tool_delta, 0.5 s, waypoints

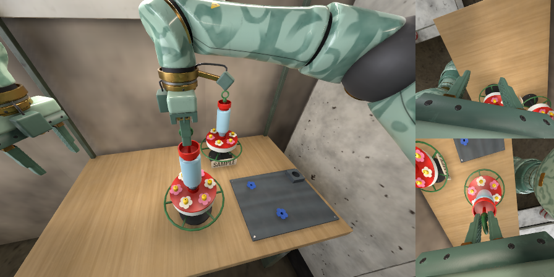R -51 202 263, 0 100 0, 18 0 -98, 15. L -339 225 219, 0 100 1, 31 -1 95, 60. Base. Head 0 38. Camera 541, 0 61 79, 100 0 0

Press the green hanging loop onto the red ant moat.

R502499512500500500485 L500500500 B500500500 E499500
